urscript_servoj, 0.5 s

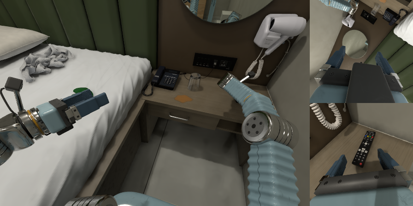R joints -9 62 1 48 101 -59 88, 810 -257 76, 56 -59 -58, -72 -69 0, 94. L joints 16 -56 -15 142 59 51 108, 286 273 336, 90 -44 -7, 38 84 -38, 94. Torso joints 183. Camera 51 26 592, 70 22 -68, 31 -95 0
servoj([-0.1556, 1.0897, 0.0145, 0.8328, 1.7548, -1.0234, 1.5280]) # right
rq_move(0) # right
servoj([0.2873, -0.9702, -0.2643, 2.4752, 1.0322, 0.8935, 1.8795]) # left
rq_move(0) # left
set_torso([0.183])

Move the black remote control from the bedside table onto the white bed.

servoj([-0.1383, 1.1321, 0.0200, 0.7699, 1.7591, -1.0144, 1.5013]) # right
